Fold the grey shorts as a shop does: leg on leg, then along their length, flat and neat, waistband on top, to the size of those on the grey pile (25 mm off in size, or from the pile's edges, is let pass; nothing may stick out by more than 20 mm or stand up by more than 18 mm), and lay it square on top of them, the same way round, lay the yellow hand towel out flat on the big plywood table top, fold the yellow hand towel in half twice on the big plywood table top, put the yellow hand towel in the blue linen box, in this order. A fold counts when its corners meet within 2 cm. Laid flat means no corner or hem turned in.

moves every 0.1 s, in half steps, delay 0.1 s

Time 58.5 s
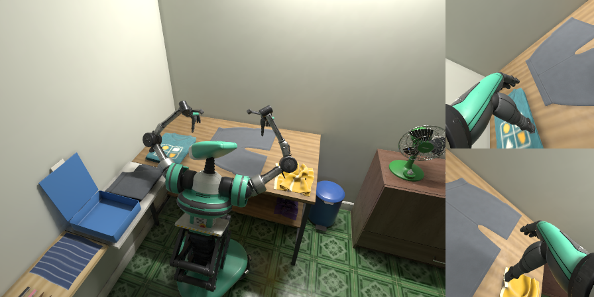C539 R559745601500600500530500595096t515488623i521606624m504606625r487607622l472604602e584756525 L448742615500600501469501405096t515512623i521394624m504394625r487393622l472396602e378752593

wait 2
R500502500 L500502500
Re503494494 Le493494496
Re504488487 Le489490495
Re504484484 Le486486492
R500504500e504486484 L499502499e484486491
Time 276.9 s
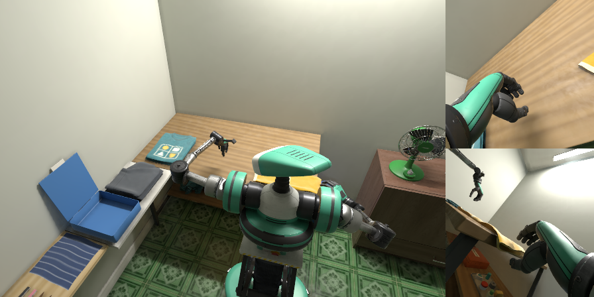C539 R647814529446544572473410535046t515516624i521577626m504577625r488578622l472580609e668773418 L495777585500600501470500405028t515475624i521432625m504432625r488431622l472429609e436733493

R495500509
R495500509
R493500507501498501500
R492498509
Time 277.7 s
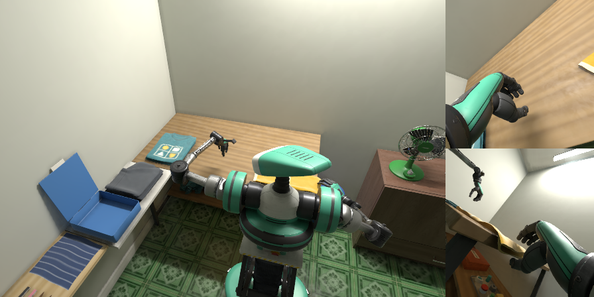C539 R644814533445543571474410534046t515516624i521577626m504577625r488578622l472580609e667775421 L495777585500600500470500405028t515475624i521432625m504432625r488431622l472429609e436733493

R493498507
R493500507
R494500506
hold
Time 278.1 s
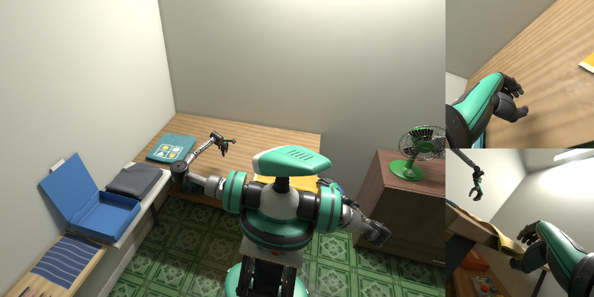C539 R642814535445543571473410534046t515516624i521577626m504577625r488578622l472580609e666776422 L495777585500600500470500405028t515475624i521432625m504432625r488431622l472429609e436733493

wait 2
Rt500506500i500494500m500495500r500495500l500494500
R500498500
Rt500506500i500494500m500495500r500494500l500494500
R500496500t500505500i500493500m500495500r500494500l500494500
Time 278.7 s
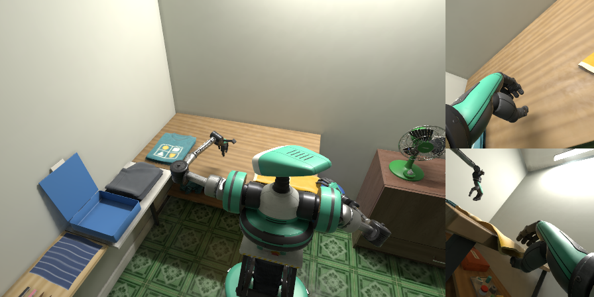C539 R642814535445543571473410534036t515521624i521572626m504573625r488574622l472574609e666776422 L495777585500600500470500405028t515475624i521432625m504432625r488431622l472429609e436733493

Rt500504500i500493500m500495500r500494500l500494500
R501496499t500504500i500493500m500495500r500494500l501495500
Rt500504500i500493499m500495500r500494500l501495500
R500496500t500505500i500493499m500495500r500494500l500495500
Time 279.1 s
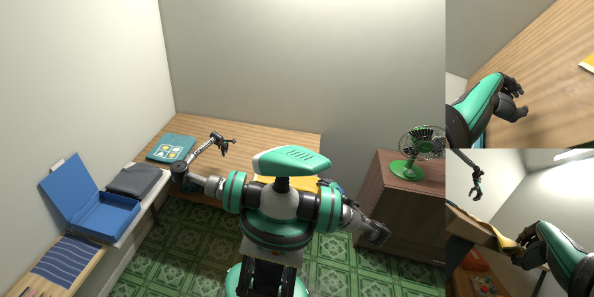C539 R643813535445544572473410534025t515526625i521564626m504567625r488566622l472567609e666775422 L495777585500600500470500405028t515475624i521432625m504432625r488431622l472429609e436733493

R500496500499502501500t500505500i500494500m500495500r500494500l500495500
Rt500505500i500495500m500495500r500494500l500495500
R500498500t500505500i500495500m500495500r500494500l500495500
Rt500506500i500493500m500495500r500494499l500495500
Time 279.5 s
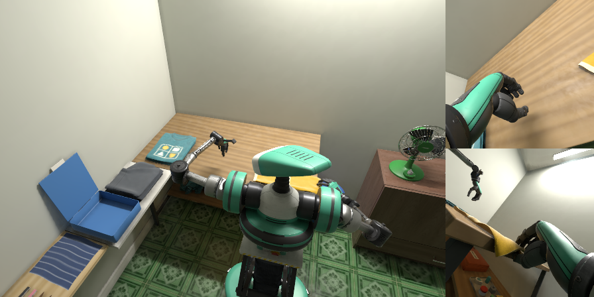C539 R642813535446544572474410535013t515531625i521558626m504561625r488559622l473561609e667775421 L495777585500600500470500405028t515475624i521432625m504432625r488431622l472429609e436733493

Rt500506500m500495500r500494499l500495500
Rt500507499i500491498m500494499r500494500l500495500
R500500500t500509499i500494498m500494499l500495500
Rt500505499m500494500r500495500l500495500
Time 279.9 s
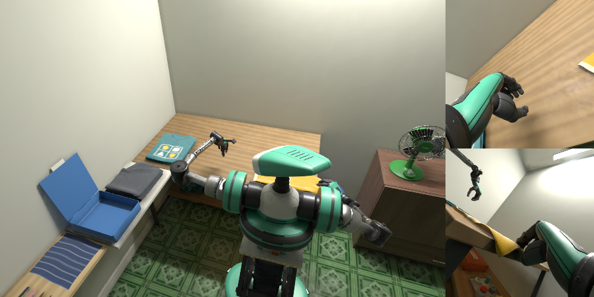C539 R643812535446543572474410535007t515533626i521555627m504556626r488551622l472555609e667775421 L495777585500600501470500405028t515475624i521432625m504432625r488431622l472429609e436733493

Rm500494500l500495500
Rm500492499
Rt501513497i499492498m500496498
Rt502527491i498485495m501493496
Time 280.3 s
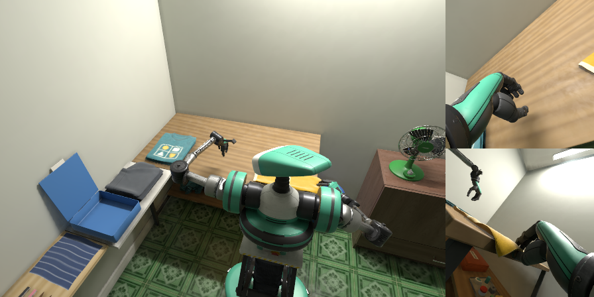C539 R643812535446544572474410535006t515532626i521555627m504552627r488547622l472549609e667775421 L495777585500600500470500405028t515475624i521432625m504432625r488431622l472429609e436733493

Rt504539483i498478491m501490494
Rt505542480i498476489m501487493
hold
Ri498476489m502486493
